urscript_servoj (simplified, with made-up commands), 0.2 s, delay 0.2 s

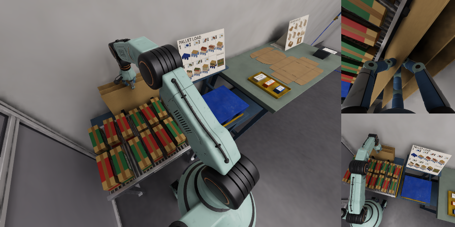R joints -7 48 56 -2 64 8, 672 82 213, 11 0 -99, 99 0 11, 0, tips 0 -12 145, 5 1 146, -5 1 146. Torso joints 306. Base. Head -31 55. Camera 32 172 748, 49 -30 -82, -52 -85 0
servoj([-0.1267, 0.8461, 0.9705, -0.0287, 1.1198, 0.1328])
rq_move(255)
set_thumb([0.000, -0.012, 0.145])
set_index([0.005, 0.001, 0.146])
set_middle([-0.005, 0.001, 0.146])
set_torso([0.306])
set_base([0.000, 0.000, 0.0000])
set_head([-0.5465, 0.9586])

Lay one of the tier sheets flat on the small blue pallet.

servoj([-0.1272, 0.8248, 0.9347, -0.0280, 1.1767, 0.1314])
rq_move(205)
set_thumb([0.000, 0.008, 0.132])
set_index([-0.025, -0.014, 0.120])
set_middle([0.025, -0.014, 0.120])
set_base([0.000, 0.000, 0.0001])
